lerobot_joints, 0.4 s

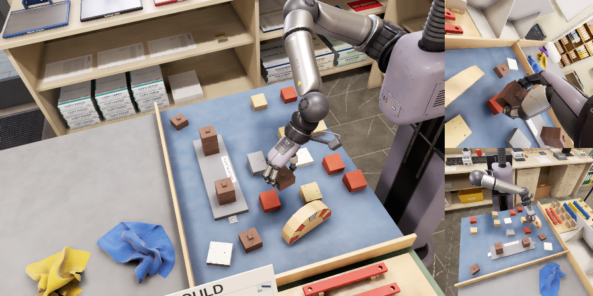R joints 119 13 67 103 -103 -58 81, 482 112 141, -1 0 -100, 96 28 -1, 43, tips 12 11 104, 20 66 105, 5 66 105, -9 36 47. Torso joints 750. Base. Camera 699 636 868, -10 -68 -73, -96 25 -10
{"j1.pos": 118.9, "j2.pos": 12.9, "j3.pos": 67.1, "j4.pos": 103.2, "j5.pos": -103.1, "j6.pos": -58.4, "j7.pos": 80.9, "grip.pos": 53, "thumb_x.pos": 12.5, "thumb_y.pos": 10.8, "thumb_z.pos": 104.3, "index_x.pos": 19.6, "index_y.pos": 66.2, "index_z.pos": 105.5, "middle_x.pos": 4.7, "middle_y.pos": 65.9, "middle_z.pos": 105.1, "ring_x.pos": -8.6, "ring_y.pos": 35.6, "ring_z.pos": 47.3, "t1.pos": 749.5, "forward.pos": 0.0, "left.pos": 0.0, "turn_left.pos": 0.0}

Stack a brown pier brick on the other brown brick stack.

{"j1.pos": 112.4, "j2.pos": 12.4, "j3.pos": 63.7, "j4.pos": 81.2, "j5.pos": -100.2, "j6.pos": -57.4, "j7.pos": 71.2, "grip.pos": 35, "thumb_x.pos": 13.8, "thumb_y.pos": 32.3, "thumb_z.pos": 100.4, "index_x.pos": 18.8, "index_y.pos": 55.9, "index_z.pos": 104.1, "middle_x.pos": 4.5, "middle_y.pos": 54.5, "middle_z.pos": 102.1, "ring_x.pos": -8.9, "ring_y.pos": 34.8, "ring_z.pos": 48.0, "t1.pos": 749.6, "forward.pos": -0.2, "left.pos": 0.0, "turn_left.pos": 0.0}
